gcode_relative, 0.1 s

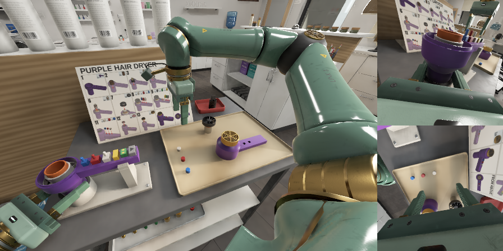R 493 -289 157, 0 1 -100, 93 -36 -1, 77. L 532 43 66, 40 -91 -8, -92 -40 0, 53. Base. Head -42 39. Camera 191 -58 409, 58 -52 -62, -67 -75 0

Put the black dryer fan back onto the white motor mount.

T1 G91 G1 X-1.5 Y-22.3 Z-5.7
T2 G91 G1 X0.0 Y0.0 Z0.0 A0.0 B0.0 C0.0 S43.8
